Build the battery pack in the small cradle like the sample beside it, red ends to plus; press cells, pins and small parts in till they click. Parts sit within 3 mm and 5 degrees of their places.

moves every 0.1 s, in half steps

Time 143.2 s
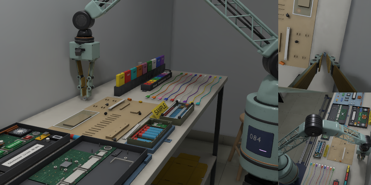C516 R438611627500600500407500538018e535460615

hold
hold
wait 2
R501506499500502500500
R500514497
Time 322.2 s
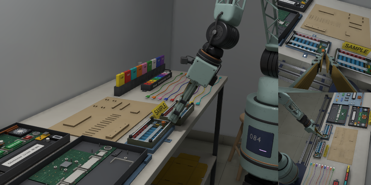C516 R534607536458590511524499597010e601420553

R499512499
hold
hold
hold
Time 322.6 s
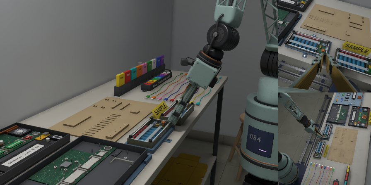C516 R534608536457590511524499597010e601421552

R499510499
R497516500
R497518500
R497518500
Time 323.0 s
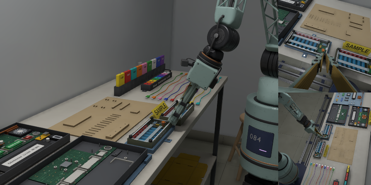C516 R534609536457589511524499597010e600421551

hold
R496518499499500496500
hold
hold
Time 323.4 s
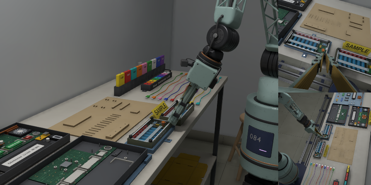C516 R534609536458590512524499597010e600421551

R497510500
R499504499
R499496499
R501490499
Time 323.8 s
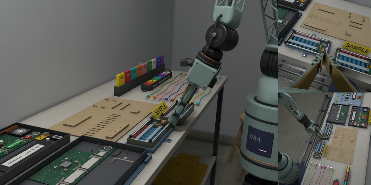C516 R534608536458590511524499597010e600421552

hold
hold
hold
R500498500
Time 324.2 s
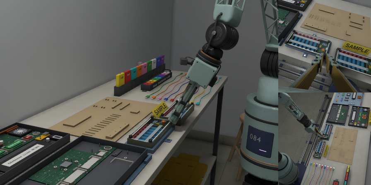C516 R534608536458590511524499597010e601420553

hold
hold
R500498500
hold
hold
R500498500
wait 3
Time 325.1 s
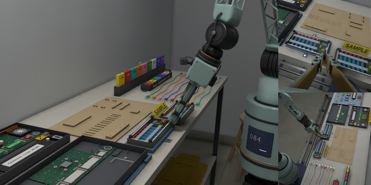C516 R534607536458590511524499597010e601420553

R500498500500500500510
R500498500500500500506
hold
hold
hold
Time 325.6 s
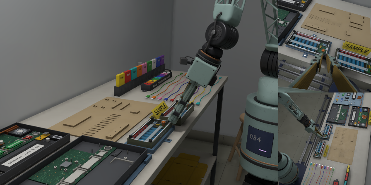C516 R534607536458590511524499597017e601420553

hold
R500486500499508501500
R497474500497520500483
R497478500493538499500
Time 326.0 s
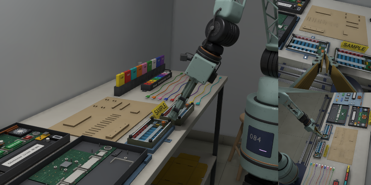C516 R534603536460590514535501594001e604419554

R494490497489554497500
R494496497486564497500
R494498500486568497500
R493500501483570497500
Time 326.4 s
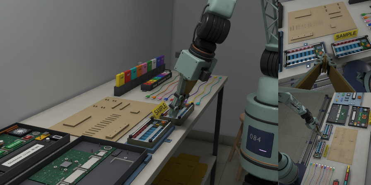C516 R533602536470593521575509565000e602420553

R493498501480572494500
R491498503479574493500
R493498501477574491500
R493498504476572490500
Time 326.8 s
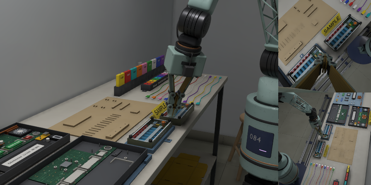C516 R531602536487598518599511512000e597421557

R493498507473570490500
R493500507473566490500
R494504506475560491500
R496512504482544493500
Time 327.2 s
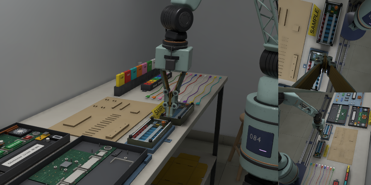C516 R530602537499600502593501463000e592421565

R499518501492520497500
R500520500
R501518499
R500518500
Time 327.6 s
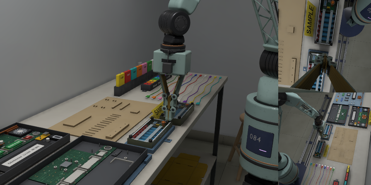C516 R530606537500600500591500459000e588423565

R500518500
R500522500
R500530500
R500532500
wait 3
R500514500
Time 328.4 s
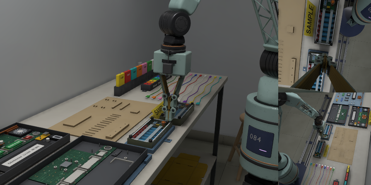C516 R530606537500600500591500459000e587423565

R500496500
R499466501
R491436506
R466430517
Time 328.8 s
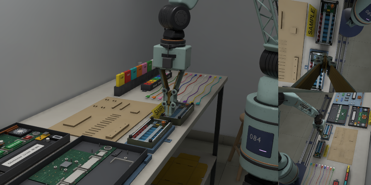C516 R529599538500600500591500459000e593420568

R436442527500500500540
R418452536
R413454541
R416462538
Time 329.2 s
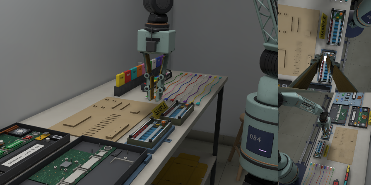C516 R513587545500600499591499459025e591419574

R429466534
R445474527
R457482520
R469486514
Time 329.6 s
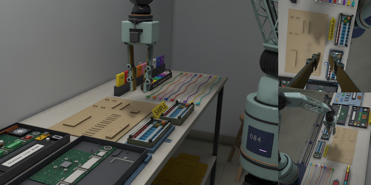C516 R500581551501600499591499459040e586421577

R477490511501500501500
R484492507
R486494506
R491494503
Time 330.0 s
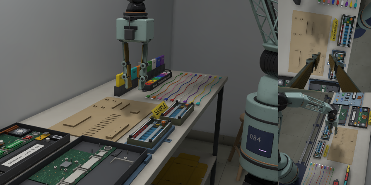C516 R496579553501600500591499459040e585422578

R494498503
R494498503
hold
R497498503
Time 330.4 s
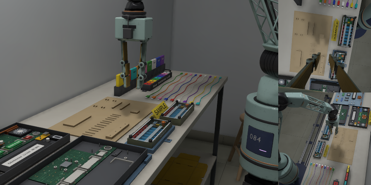C516 R495579553500600500591500459040e585422578

R496498501
hold
hold
hold
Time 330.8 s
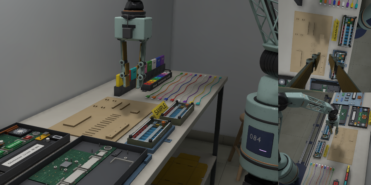C516 R494578553500600500591500459040e584422578

hold
hold
hold
hold
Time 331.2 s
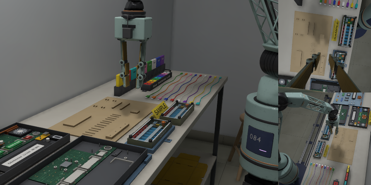C516 R494578553500600500591500459040e584422578

hold
hold
hold
hold
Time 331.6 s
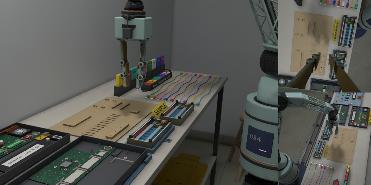C516 R494578553500600500591500459040e584422578

done
